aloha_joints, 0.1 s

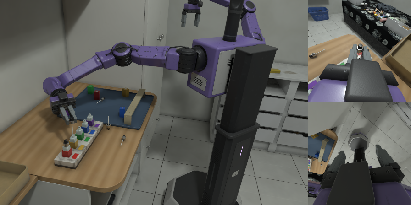R joints 132 29 80 85 78 131 -171, 464 -102 418, 0 0 -100, 0 -100 0, 94. L joints 93 43 -59 50 29 -105 146, 110 765 156, -94 -3 -33, -4 100 0, 19. Torso joints 736. Base. Camera -778 986 704, 73 -51 -46, -54 -84 6
[1.623, 0.746, -1.035, 0.879, 0.499, -1.824, 2.550, 0.20, 2.306, 0.500, 1.403, 1.478, 1.361, 2.295, -2.976, 1.00, 0.736, 0.000, 0.000, 0.000]

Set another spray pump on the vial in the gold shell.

[1.620, 0.748, -1.032, 0.880, 0.498, -1.818, 2.548, 0.14, 2.307, 0.500, 1.403, 1.478, 1.361, 2.295, -2.976, 1.00, 0.736, 0.000, 0.000, 0.000]
